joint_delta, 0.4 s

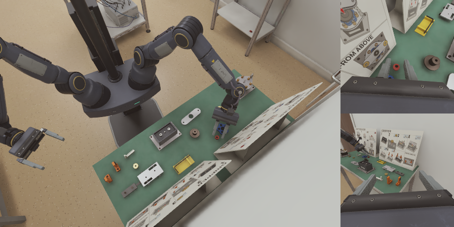R joints 36 4 -13 116 68 79 40, 406 -313 213, 68 71 -20, 73 -67 11, 110. L joints 11 37 -29 84 -124 -58 -114, 569 357 49, 48 -50 -71, -72 -69 0, 33. Torso joints 472. Base. Camera 777 53 890, -43 15 -89, 41 91 -4

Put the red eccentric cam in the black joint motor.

L507511508523531541482500 B500500500
